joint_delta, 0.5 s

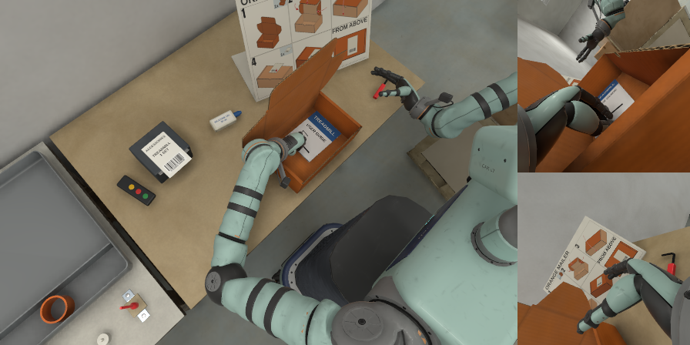R joints 12 96 -53 142 101 78 31, 415 -304 151, 77 63 13, 64 -72 -28, 81, tips 13 -10 103, 18 89 104, 3 90 105. L joints 55 32 -49 99 97 -61 -17, 454 -46 29, 0 -28 -96, -2 96 -28, 3, tips 12 -31 104, 18 -45 105, 4 -48 105. Torso joints 187. Base. Camera 284 319 858, 21 -27 -94, -69 -73 5

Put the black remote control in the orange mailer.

Rt500500500 L501500499500500499502532t500515501i500482501m500486500 B500500500
